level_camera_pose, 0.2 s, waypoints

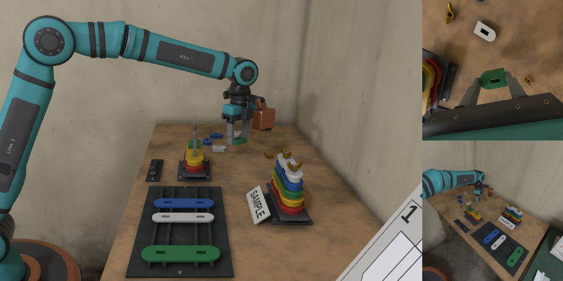R 100 394 1152, 0 100 0, 76 0 65, 54. Camera 465, 1 33 94, 100 -3 0
R525598538500600500576500565054

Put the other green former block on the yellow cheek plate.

R519587531500600500560500580043
